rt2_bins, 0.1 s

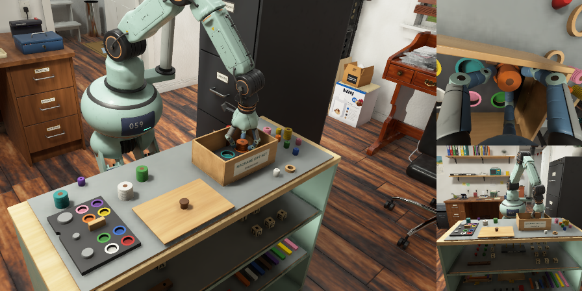R 438 222 850, -14 13 -98, 24 97 9, 50, tips 0 -33 147, 28 16 146, -28 16 147. Base. Camera 1259 -538 1506, -67 53 -52, 59 81 6

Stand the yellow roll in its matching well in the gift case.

0 128 128 136 127 127 128 164 128 128 128 128 128 128 128 128 128 128 128 128
